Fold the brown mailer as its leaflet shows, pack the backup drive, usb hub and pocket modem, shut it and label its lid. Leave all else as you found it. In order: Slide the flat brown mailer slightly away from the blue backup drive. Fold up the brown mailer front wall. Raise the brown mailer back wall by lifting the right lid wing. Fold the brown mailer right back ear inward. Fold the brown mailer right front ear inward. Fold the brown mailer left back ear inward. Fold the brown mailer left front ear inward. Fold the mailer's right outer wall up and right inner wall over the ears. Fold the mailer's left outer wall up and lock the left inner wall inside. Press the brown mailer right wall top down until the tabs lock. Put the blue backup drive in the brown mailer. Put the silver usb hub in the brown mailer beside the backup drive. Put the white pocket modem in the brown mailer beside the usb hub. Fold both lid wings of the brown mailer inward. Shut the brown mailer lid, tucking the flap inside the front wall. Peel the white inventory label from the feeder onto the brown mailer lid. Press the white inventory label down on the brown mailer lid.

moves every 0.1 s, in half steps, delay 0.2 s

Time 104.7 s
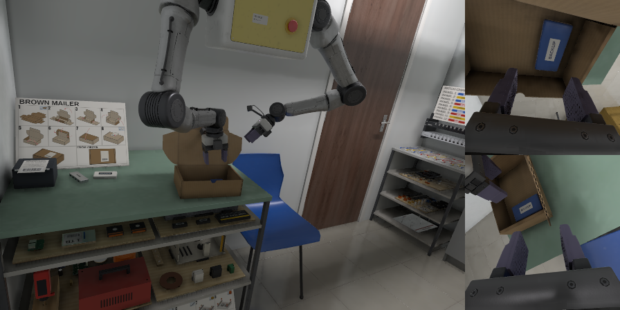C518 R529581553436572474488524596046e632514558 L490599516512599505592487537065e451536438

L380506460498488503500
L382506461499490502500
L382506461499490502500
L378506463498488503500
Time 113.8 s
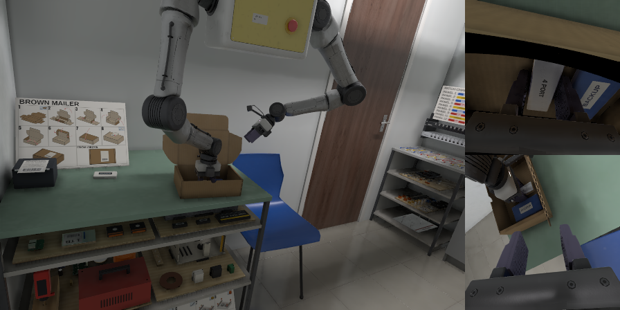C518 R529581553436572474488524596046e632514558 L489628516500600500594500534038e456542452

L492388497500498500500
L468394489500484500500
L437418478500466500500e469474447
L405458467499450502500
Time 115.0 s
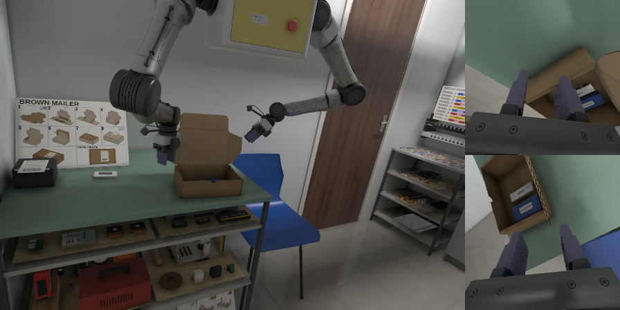C518 R529581553436572474488524596046e632514558 L443601502500600500539500592038e442526425

L377504538500450503527e475526546
L382504547499452502500e472532561
L385504554500454500520
L388508556500458500500
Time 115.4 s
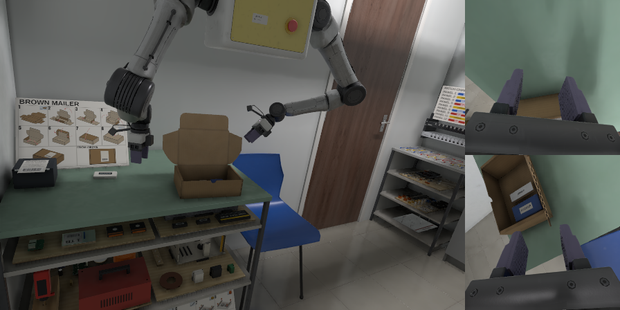C518 R529581553436572474488524596046e632514558 L417602506500600500501500600060e437530434

L396518552500462500505
L427544538499472502500
L460564520499484502500
L491552506
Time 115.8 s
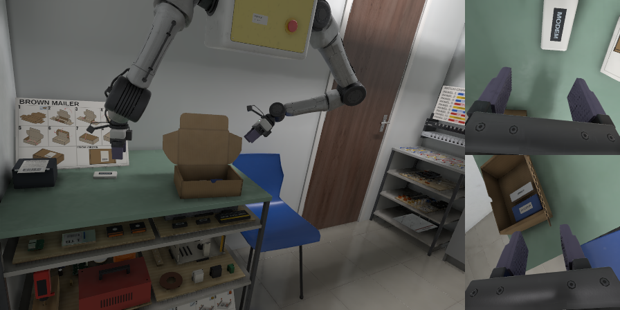C518 R529581553436572474488524596046e632514558 L394605517501600500472500596079e431536450

hold
L501502498
hold
L497504498
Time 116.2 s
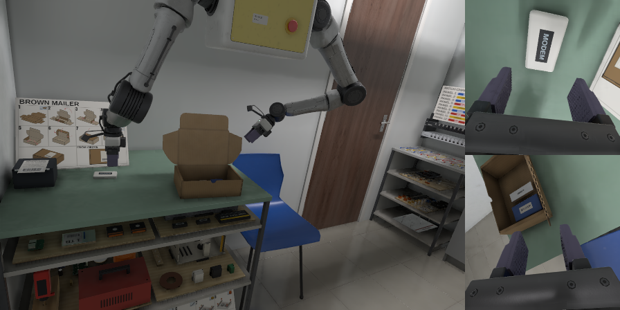C518 R529581553436572474488524596046e632514558 L392613519500600500468500595079e431538454

L483526492
L470550487
L474560491
L488558496
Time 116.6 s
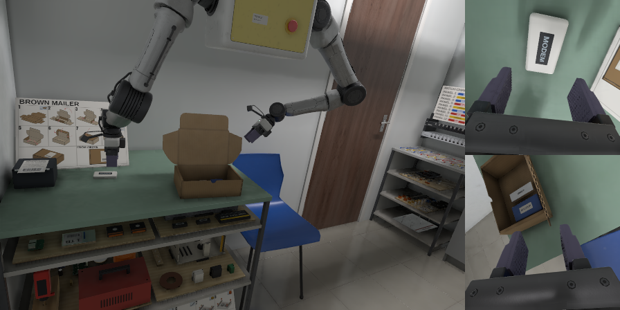C518 R529581553436572474488524596046e632514558 L389617518500600499468501595079e430538456

L500546500
L500530500
L498514499
hold
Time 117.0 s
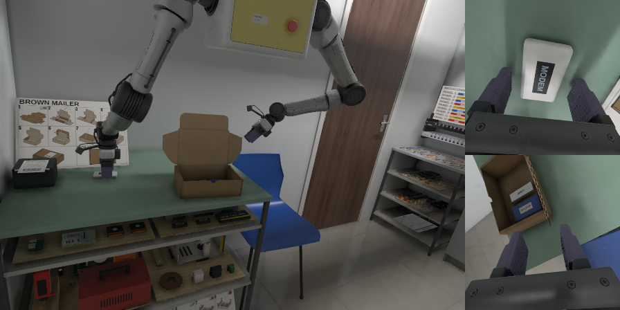C518 R529581553436572474488524596046e632514558 L387628517500600500468500595079e429539462

hold
L502500501500500500460
L499500502500500500460
L500500500500500500460
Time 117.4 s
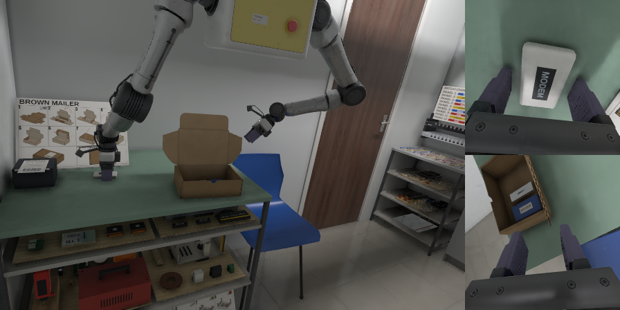C518 R529581553436572474488524596046e632514558 L387629517500600500468500595079e429539462

L500498500500500500460
L500500500500500500460
L500500500500500500460
L500500500500500500460
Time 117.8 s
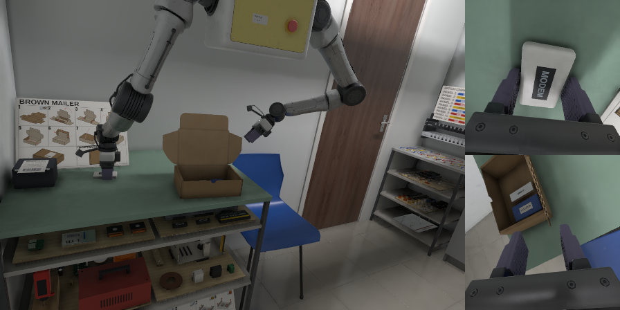C518 R529581553436572474488524596046e632514558 L387629517500600500468500595052e429539462

L500500500500500500490
L500500500500500500490
L500500500500500500490
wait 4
L500476500
L500446500
L498412499e491482448
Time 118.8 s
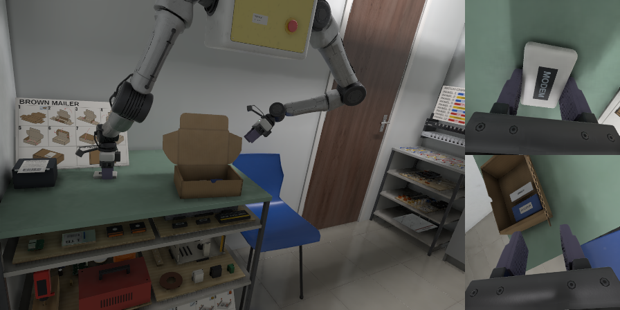C518 R529581553436572474488524596046e632514558 L387627517500600500468500595051e429539461

L505392496500504500500
L532396487500516500500
L568418473497530500500
L597456460494542501500
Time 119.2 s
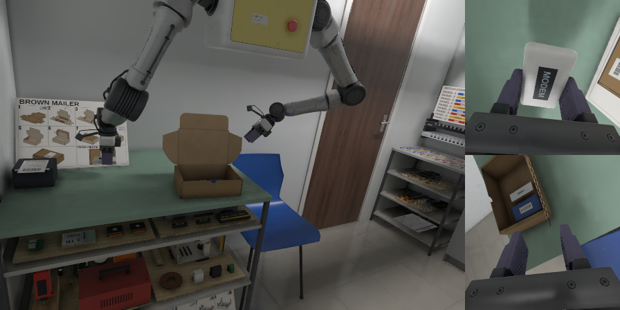C518 R528581553436572474488524596046e632514558 L389607516499600500473500596051e428535449

L611484455494548501500
L618498453494550501500
L619500454496552502500
L620500460496554502500
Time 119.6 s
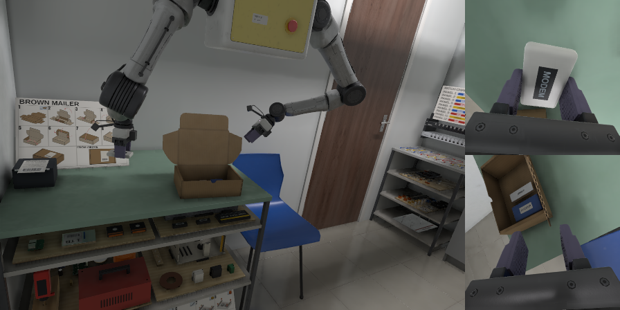C518 R529581553436572474488524596046e632514558 L414601506497600496509504600051e434530434

L620500470494556501500e512480467
L622500484494560501500
L621500498494564501500
L624500515494566501500
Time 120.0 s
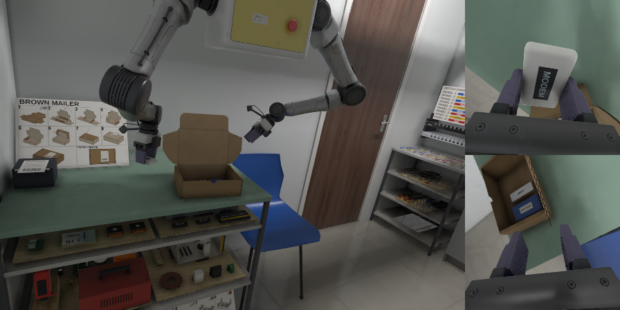C518 R529581553436572474488524596046e632514558 L435601501494600495543507590051e437526427

L621498528493566502500
L618498536493568502500
L614502535493566502500
L591520528496552502500
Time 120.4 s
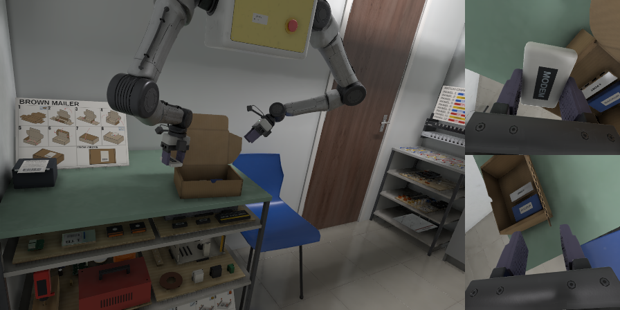C518 R529581553436572474488524596046e632514558 L461601506489599494580512559051e442531433

L564536521497536500500
L533530510498518499500
L510510503500506500500
hold
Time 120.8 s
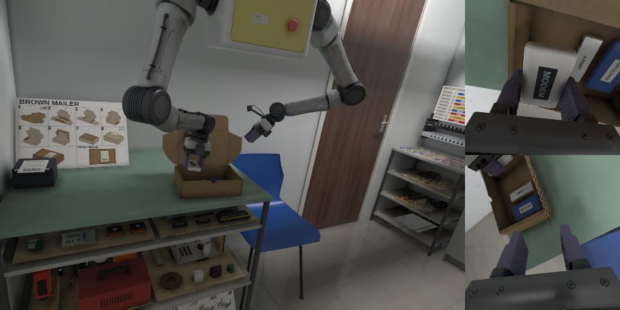C518 R529581553436572474488524596046e632514558 L475606510487599495593514534051e447537442

L498500499
L500506500
L497532500
L497558500e500510517
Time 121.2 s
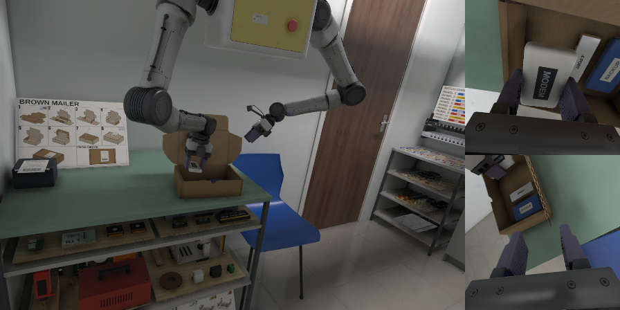C518 R529581553436572474488524596046e632514558 L475607510487599495593514534051e447537442

L498570499e500512523
L500562500e506510522
L500548500
L500536500
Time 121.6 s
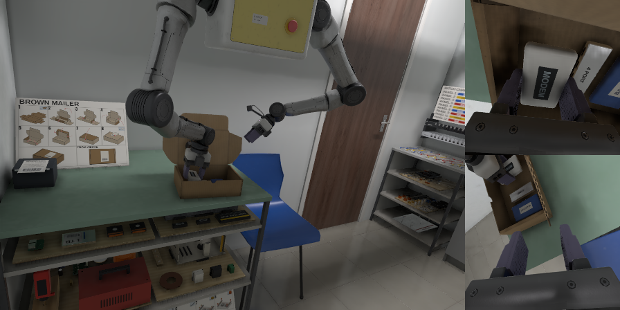C518 R529581553436572474488524596046e632514558 L475619510487599495593514534051e448539446

L499524502
L500518500
L500514500
L500512500500500500510
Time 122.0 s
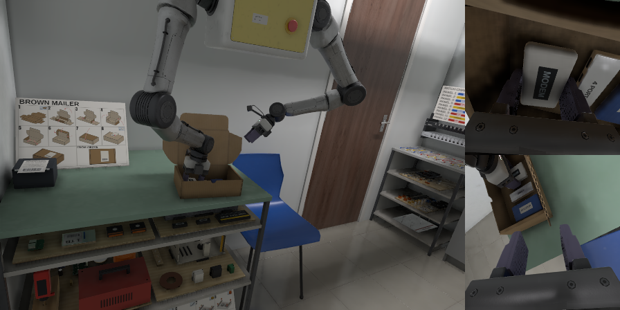C518 R529581553436572474488524596046e632514558 L475625510487599495593514534051e449540448

L500508500500500500507
hold
hold
hold
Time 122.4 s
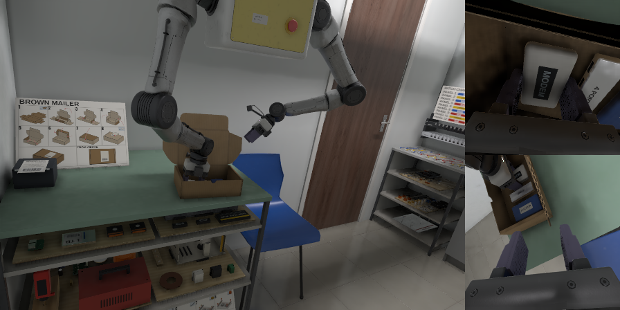C518 R528581553436572474488524596046e632514558 L474627510487599495593514534060e450540449

R502500501
hold
hold
hold
hold
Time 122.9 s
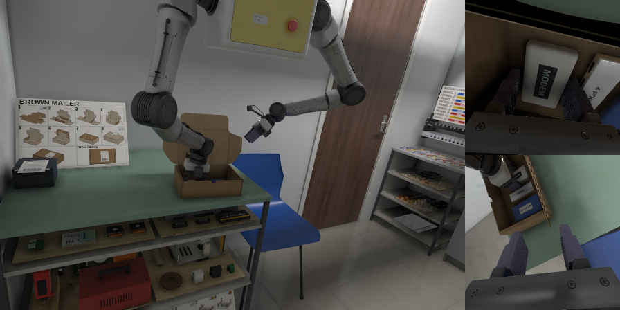C518 R529581553436572474488524596046e632514558 L475627510487599495593514534058e450540449

L500472500
L500438500
L498404499
L497386500500504500500
L490378497498516496500e458480473
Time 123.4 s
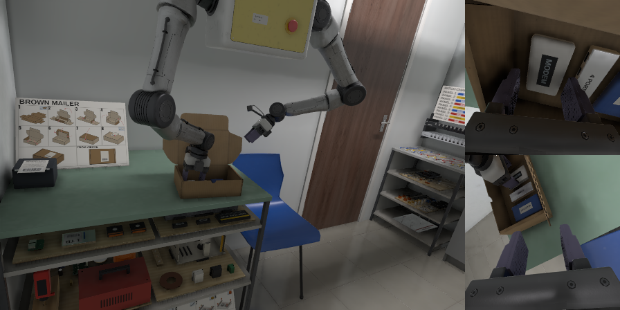C518 R529581553436572474488524596046e632514558 L475616510487599495593514534058e448538444

L480380497496530492496e436480485
L465398494494548488500
L459418492492562487493
L456430489492568484500
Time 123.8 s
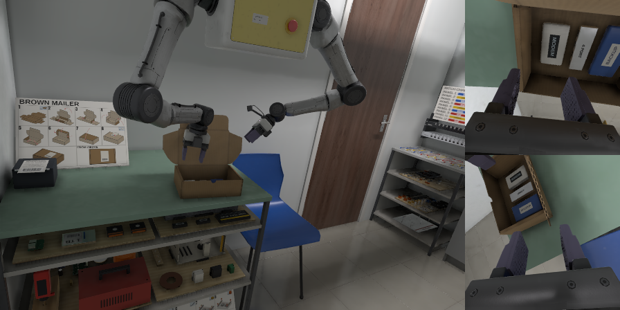C518 R529581553436572474488524596046e632514558 L471592509491600496599509514058e436534440

L453434490490568483500
L453438490490568483500
L454440491492568484496
L454446501493568482500
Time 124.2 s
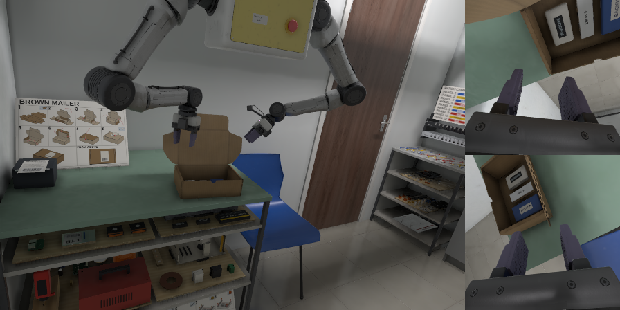C518 R529581553436572474488524596046e632514558 L462578507500600492594498467051e416526443

L451456518490568483500
L448478553490566483500
L446500582492564484500
L445516601494562485500
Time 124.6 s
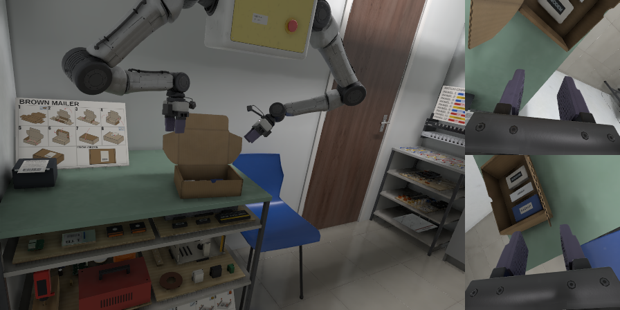C518 R529581553436572474488524596046e632514558 L452570511506599484567484427047e400519453

L449518602494558485500
L468512566496536489500
L488504526498514496500
hold
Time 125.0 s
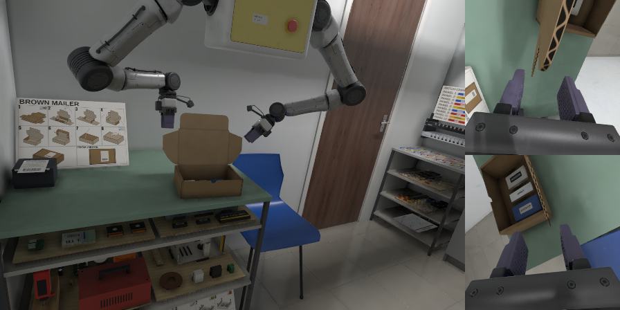C518 R529581554436572474488524596046e632514558 L442572530509597477533476409047e396520470

L501502498502500501500
hold
hold
hold
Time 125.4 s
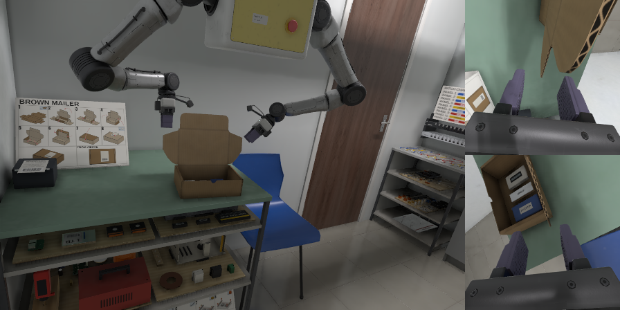C518 R529581553436572474488524596046e632514558 L442573530508597477532476408047e396520470

L500500503 B500500501
R503500500 L502500504500502500500 B500500503
R506500499500502500500 L502500507 B500500506
R508500499500504500500 L503500510500504500500 B500500509
R508500499500504500500 L506500512500504500500 B500500511
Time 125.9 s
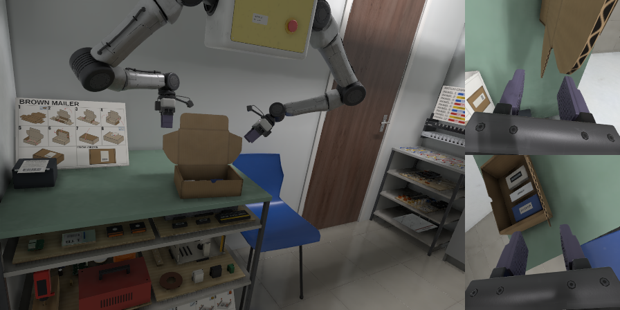C518 R529581553436572474488524596046e632513559 L442573530508597477532476408047e396520470

R510500497500506500500 L506500515500506500500 B500500513
R511500498500506500500 L508500516500506500500 B500500515
R515500496500506500500 L507500518500508500500 B500500517
R517500498500508500500 L510500520500508500500 B500500518
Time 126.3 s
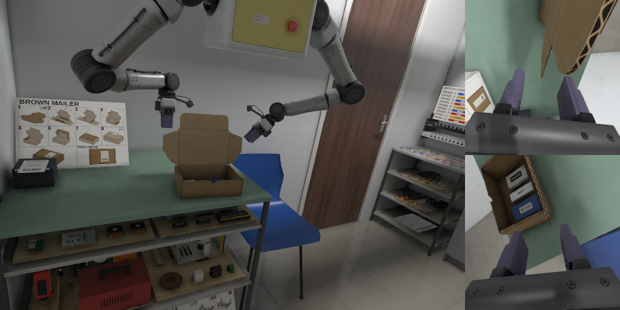C518 R529581553436572474488524596046e632512561 L442573530508597477532476408047e398522469

R517500498500510500500 L512500521500508500500 B500500520
R518500496500510500500 L512500524500508500500 B500500521
R518500496500508500500 L511500526500510500500 B500500523
R518500496500508500500 L512500527500510500500 B500500524
